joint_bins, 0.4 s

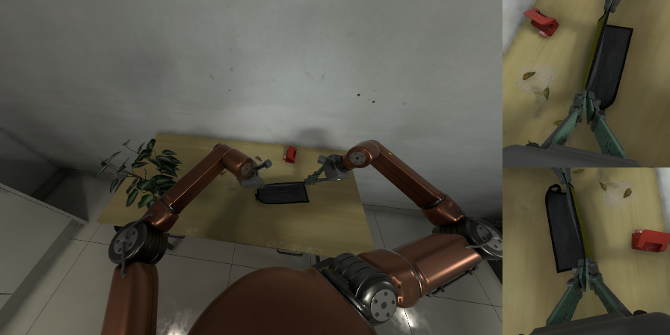R joints -40 70 59 115 -80 77 -62, 399 -518 76, 38 21 -90, 82 -52 22, 2. L joints 101 7 -61 67 -97 75 -46, 522 -325 75, 1 -41 -91, -82 51 -24, 4. Torso joints 188. Camera 225 -46 743, 48 -36 -80, -60 -80 0

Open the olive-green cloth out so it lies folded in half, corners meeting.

122 110 128 150 112 120 132 0 116 135 119 153 116 118 140 10 128
